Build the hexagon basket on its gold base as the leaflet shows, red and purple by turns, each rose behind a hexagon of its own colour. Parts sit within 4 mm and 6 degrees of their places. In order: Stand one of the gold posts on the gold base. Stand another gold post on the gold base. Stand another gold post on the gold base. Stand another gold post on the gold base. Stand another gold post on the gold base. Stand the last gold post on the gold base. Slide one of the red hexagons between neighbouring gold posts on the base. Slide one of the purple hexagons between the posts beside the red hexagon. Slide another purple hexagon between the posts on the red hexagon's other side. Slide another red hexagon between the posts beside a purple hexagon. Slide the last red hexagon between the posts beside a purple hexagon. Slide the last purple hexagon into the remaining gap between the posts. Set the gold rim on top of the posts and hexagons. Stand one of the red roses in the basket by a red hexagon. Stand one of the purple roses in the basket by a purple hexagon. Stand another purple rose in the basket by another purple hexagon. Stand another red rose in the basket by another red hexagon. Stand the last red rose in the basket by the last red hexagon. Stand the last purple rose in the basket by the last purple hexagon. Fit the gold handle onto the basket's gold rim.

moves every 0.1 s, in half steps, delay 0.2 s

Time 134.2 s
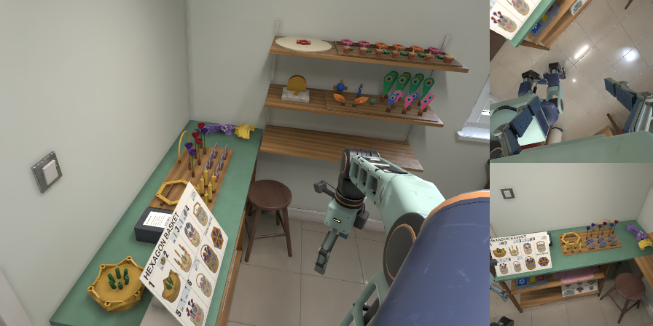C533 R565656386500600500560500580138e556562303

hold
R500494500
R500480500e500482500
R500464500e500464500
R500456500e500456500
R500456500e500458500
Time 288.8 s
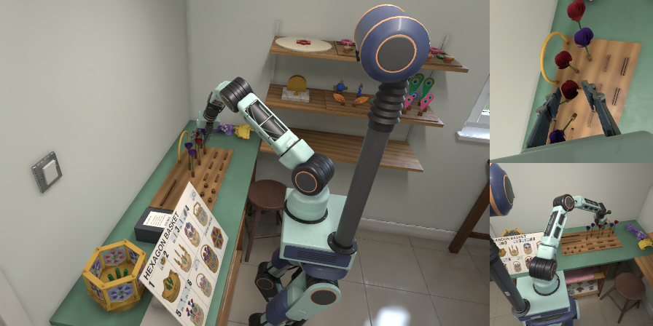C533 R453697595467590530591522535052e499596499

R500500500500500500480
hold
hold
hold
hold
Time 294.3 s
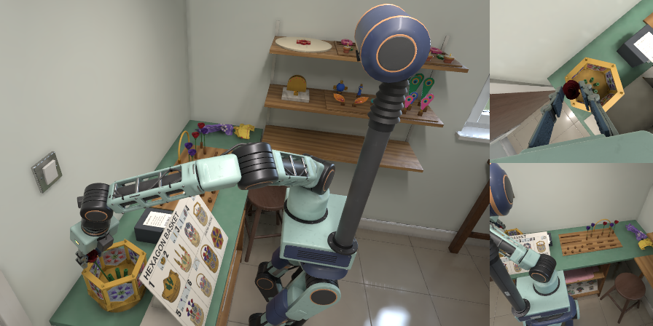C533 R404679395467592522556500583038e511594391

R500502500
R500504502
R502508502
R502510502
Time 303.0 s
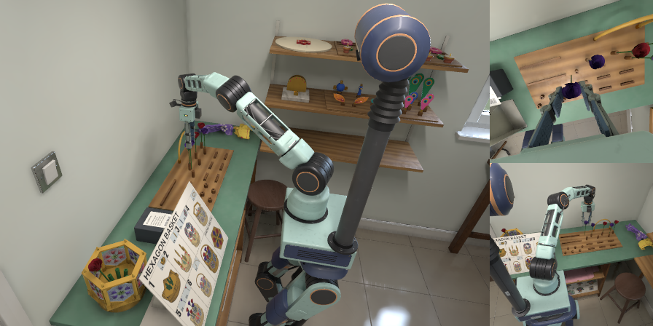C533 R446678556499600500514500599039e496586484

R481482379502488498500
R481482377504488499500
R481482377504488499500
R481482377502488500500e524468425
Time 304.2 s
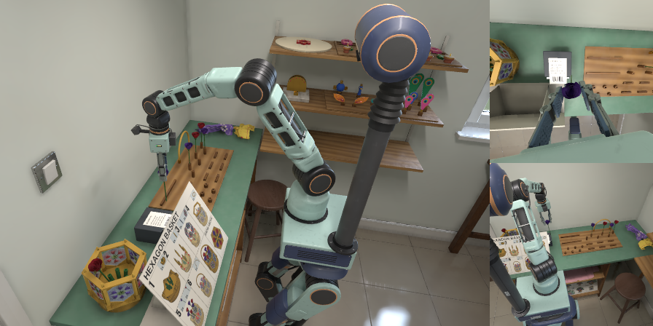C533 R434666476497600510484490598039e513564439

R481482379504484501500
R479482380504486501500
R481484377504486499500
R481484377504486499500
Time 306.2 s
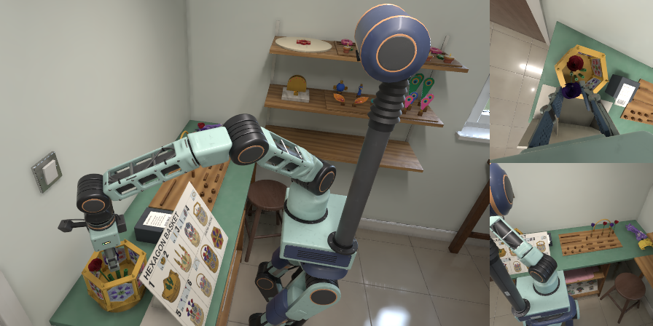C533 R419679394492598518457480588039e505585405

R500504502
R500506502
R500510502
R498512502
R498512502
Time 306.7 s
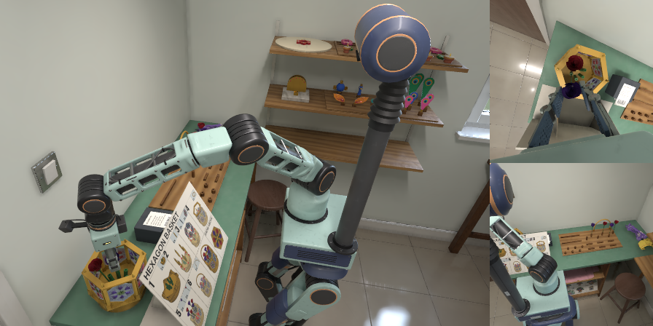C533 R419680394492598518457480588039e505585405

R498510502
R500510502
R498512502
R498512502
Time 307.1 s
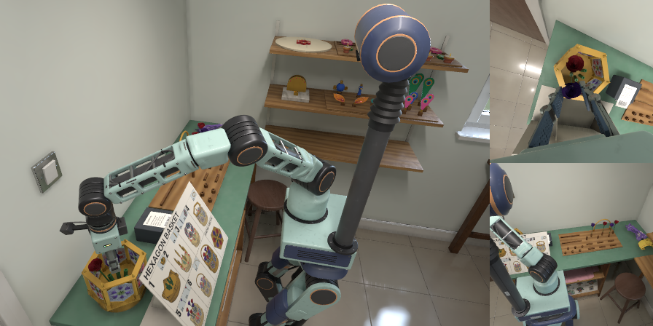C533 R419682395492598518457480588039e504586405

R498512502
R498510502
R498510500
R498510500
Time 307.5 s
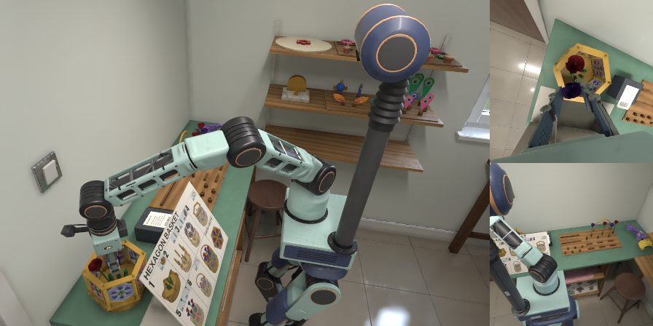C533 R418685395492598518457480588039e503587405

R500510502
R500512502
R498512502
R498512502
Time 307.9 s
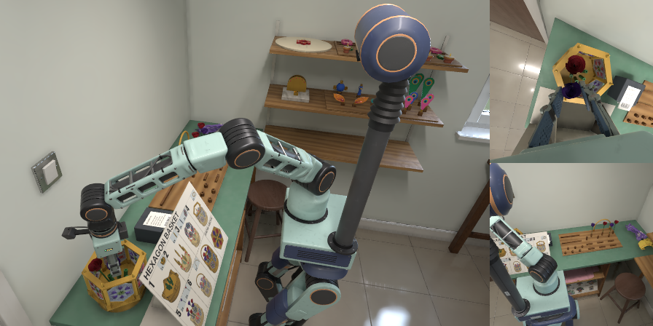C533 R418687395492598518457480588039e503588404

hold
hold
R500502500500500500516
hold
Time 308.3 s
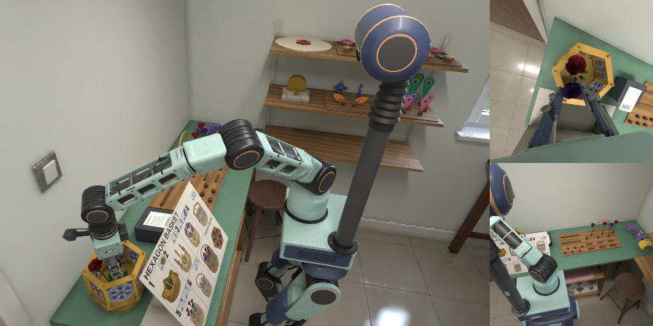C533 R418688396492598518457480588039e503588404

hold
hold
hold
hold
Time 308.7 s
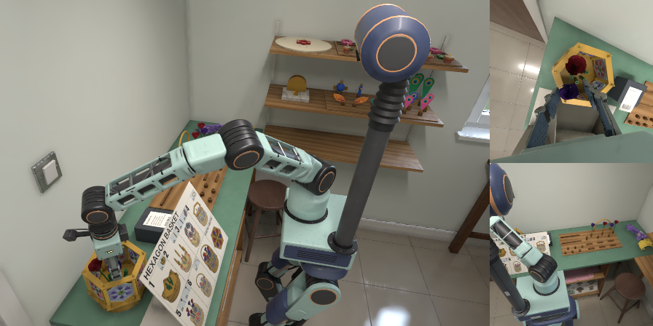C533 R418689396492598518457480588055e502588404

R503468495
R507438496e520476500
R512432528500498502500e527460512
R518448570
R519474604500494500500
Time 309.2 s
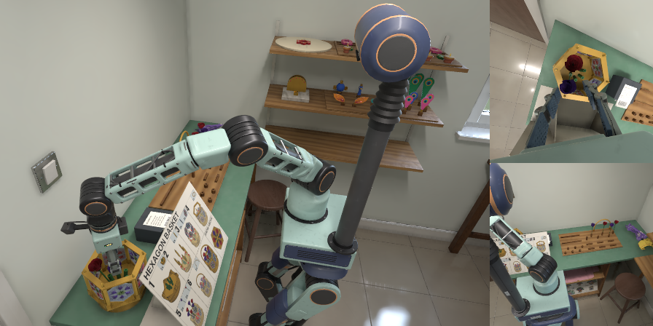C533 R419679397491598518456480587055e506583405

R520496618502490500500
R519506621502490500500
R517506623502488502500
R518506625502488502500
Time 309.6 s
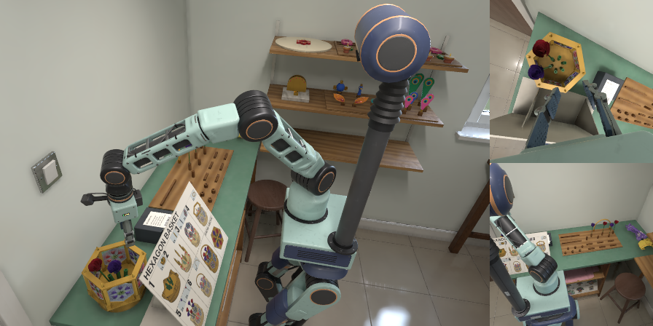C533 R423676422489598518451479585055e511572417

R519506623502486502500e509476547
R519506621502486502500
R519506623504484501500
R519506623504484501500
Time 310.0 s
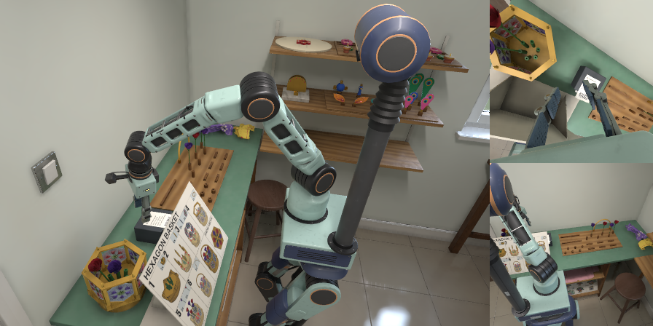C533 R427678448486597517443478579055e513566428

R519508623502484502500
R517506621502484502500
R518506625503482503500
R519506623503482503500
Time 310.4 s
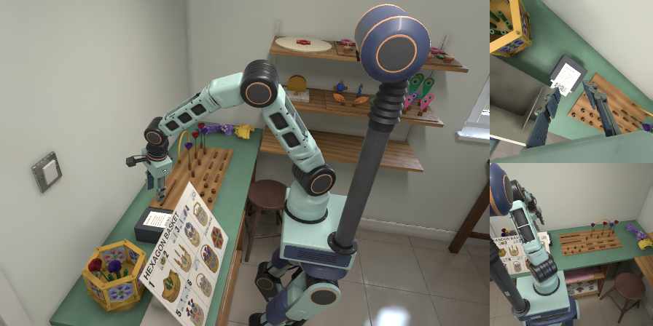C533 R431679475482597517433475570055e513563442

R519508623502484502500e495500561
R517506621502484502500e493506561
R517506621503482503500
R519506623503484503500
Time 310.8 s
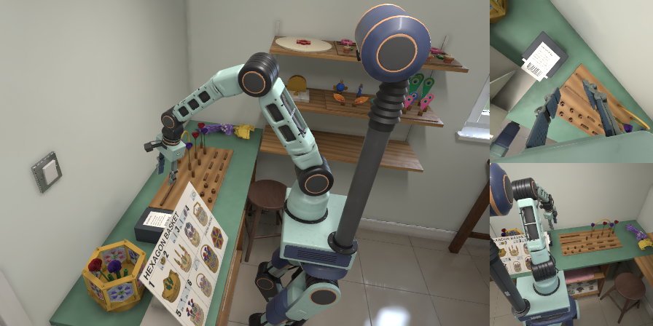C533 R435681502478596515425473561055e513563456

R520506625503484503500
R519508623502484502500
R519506623502486502500
R519506623503486503500
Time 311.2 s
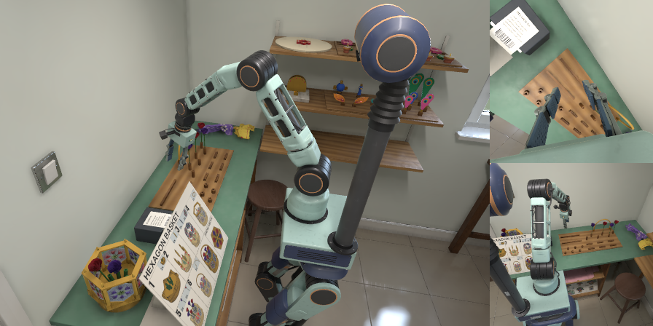C533 R438682529474596514419471551055e513567473

R517506623503488503500e500534574
R520506625502490502500
R516508617502490502500
R516506609503492503500
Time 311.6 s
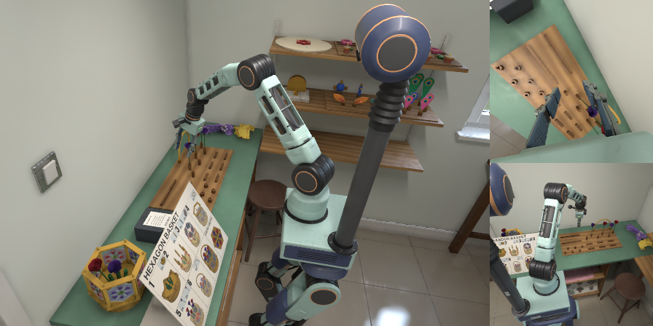C533 R442683556472595512415469542055e513574490

R516506597
R511508577502498502500
R505512560
R500518537
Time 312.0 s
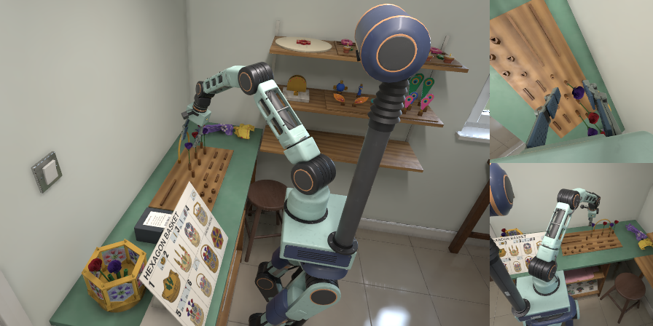C533 R445685577470595512413468538055e514584504

R496520517
R495512507
hold
hold
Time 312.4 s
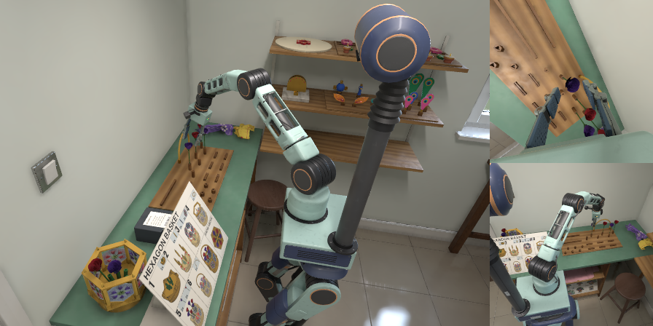C533 R445688583470595512413468538055e513589508

hold
R500500498
hold
R496514501
R487540507
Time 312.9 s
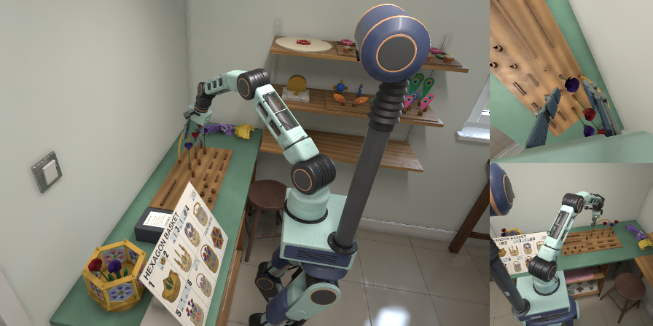C533 R445688582470595512414467538055e513589508

R483550508500500500496
R487534505
R494512501
hold
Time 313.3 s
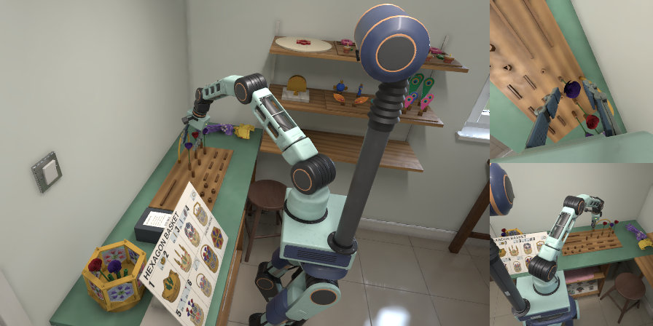C533 R442696584470595512413468538051e511595510

R500502502
R502500500500500500480
hold
hold
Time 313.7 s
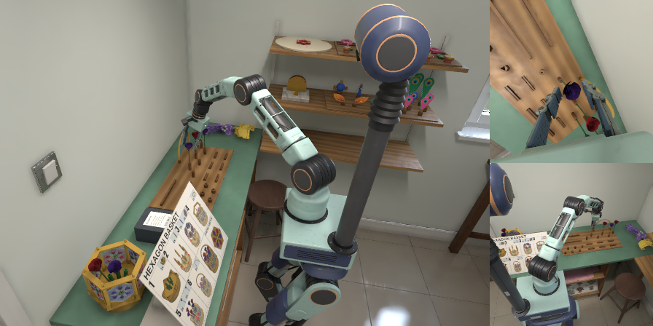C533 R442697584470595512414467538046e510595510

hold
hold
hold
R500482500
R500460500
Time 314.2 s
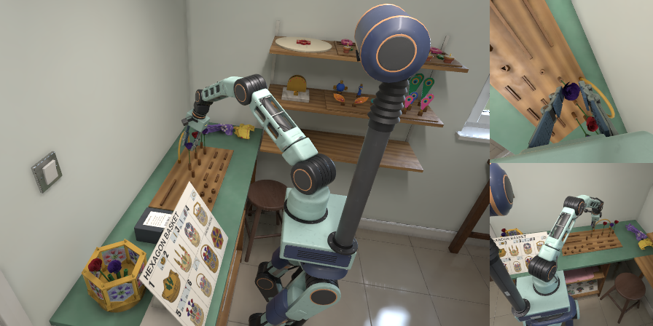C533 R442697584470595512414467538037e511595510

R500438500e502476483
R499428494
R486434456
R473452416500498498500
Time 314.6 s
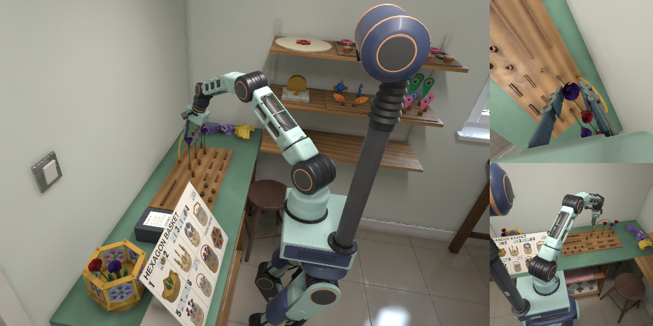C533 R442685583470595513414467538037e511590507

R465466389500496498500
R465478383497496497500
R466482383497494497500
R463482381499494494500
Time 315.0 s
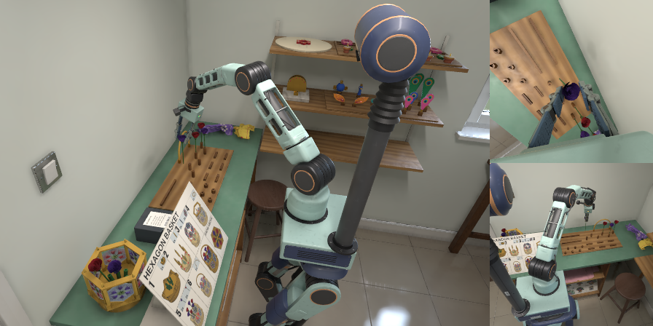C533 R436676561470595512412468536037e511577493

R462482377499494494500
R465482379497492495500e492476436
R466482383497492495500
R463482381497492495500
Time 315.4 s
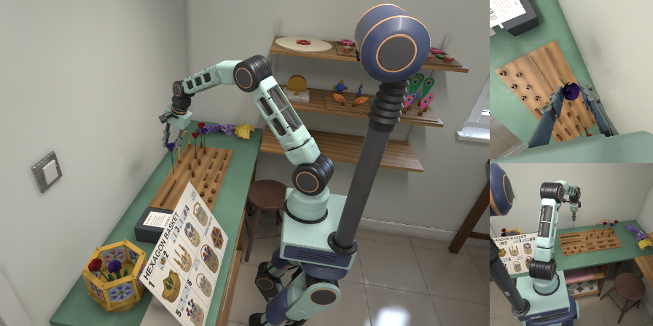C533 R428673535473596510410472532037e510570479

R463482379499490494500
R465482381499490494500
R465482381497492495500
R464482383497492495500
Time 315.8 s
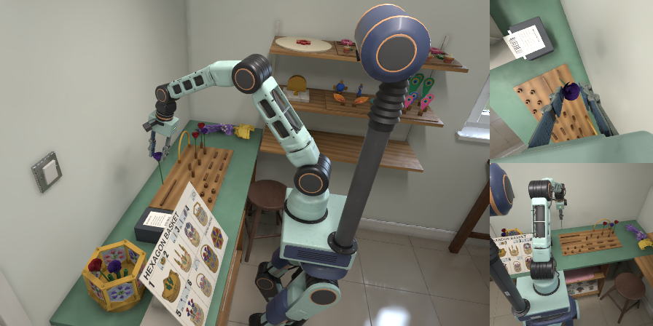C533 R421669509477597507407476526037e509567467

R463482381497490495500
R463482379499490494500
R463482381499492496500e483510451
R465482379497492497500e481512451
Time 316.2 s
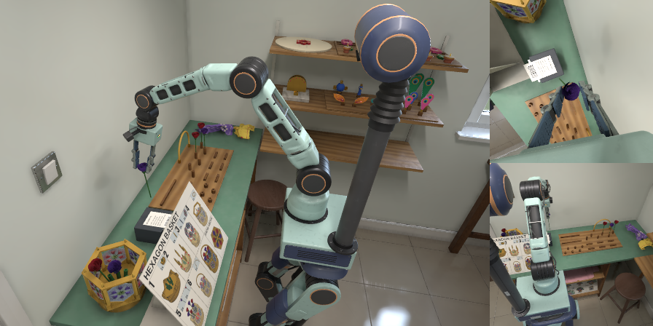C533 R413665483481598505404480520037e506568458

R465482381497492495500
R464482383499492494500
R463484381499492496500
R463484379497492497500
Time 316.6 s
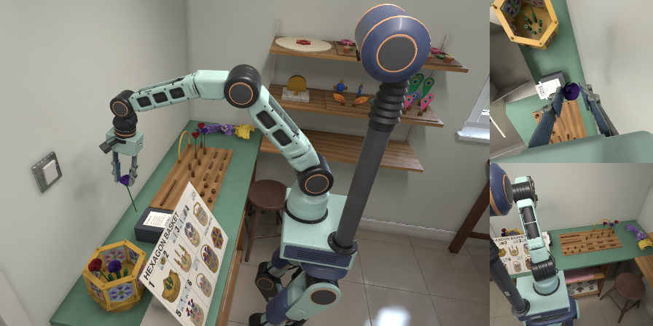C533 R405660457485599503402484515037e501572448

R465486381497492497500
R465496381497492497500
R469512382500494498500
R477532388500496498500
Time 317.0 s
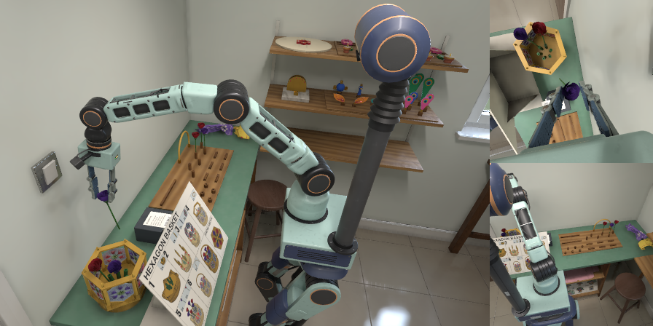C533 R398658431488599501401488509037e493581439

R488552408498496498500
R496566437
R503566467
R509558484
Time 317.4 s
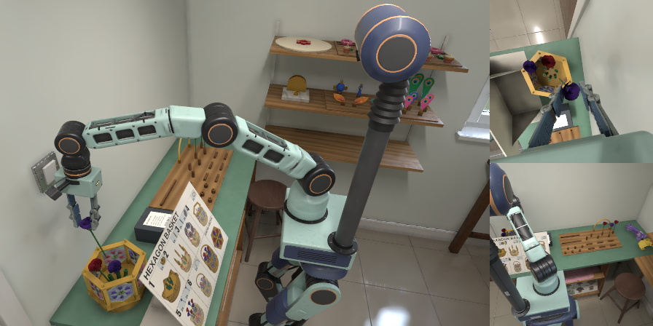C533 R395668411489599500401489507037e488591430

R509542494
R506526499
R502512500
hold
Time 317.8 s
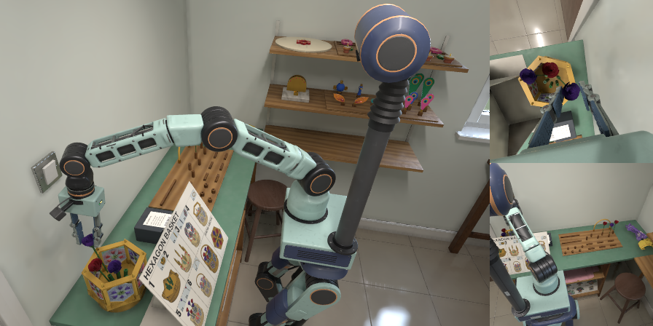C533 R396678409489599500401489507037e488592429

hold
R500500502
hold
R500502502
R502506500
R502510500
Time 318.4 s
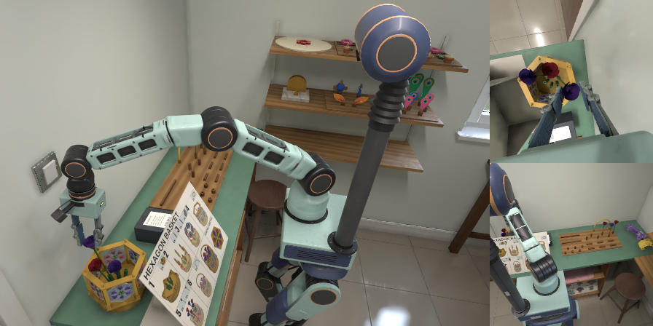C533 R396678409489599500401489507037e488592429

R502510500
R502510500
R502510500
R502512500
